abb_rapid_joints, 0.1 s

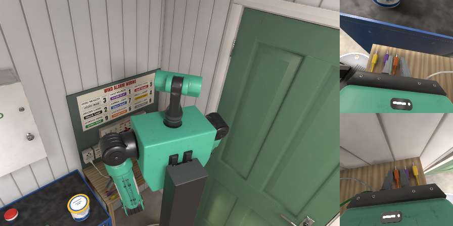R joints 9 -1 -12 70 -41 -78 91, 554 -296 37, 22 -63 -75, -94 -33 1, 22. L joints -8 -10 -5 87 -48 -98 116, 351 272 39, -22 63 -74, 94 34 1, 22. Torso joints 931. Base. Camera -586 339 1342, 72 -36 -59, -39 -92 9
T_ROB_R: MoveAbsJ [9.4,-0.9,-12.3,70.3,-41.4,-77.7,91.3], vmax, fine, tool0;
T_ROB_R: g_MoveTo 21.7;
T_ROB_L: MoveAbsJ [-7.9,-9.8,-5.0,86.9,-48.4,-98.3,116.3], vmax, fine, tool0;
T_ROB_L: g_MoveTo 21.7;
Set_torso [931.0];
Set_base [0.0,0.0,0.0];

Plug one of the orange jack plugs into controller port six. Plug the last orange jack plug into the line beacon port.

T_ROB_R: MoveAbsJ [10.4,-1.1,-12.4,66.7,-41.9,-76.1,92.9], vmax, fine, tool0;
T_ROB_L: MoveAbsJ [-7.1,-9.8,-4.4,83.9,-47.8,-96.7,117.5], vmax, fine, tool0;
Set_base [-0.1,-0.1,0.0];
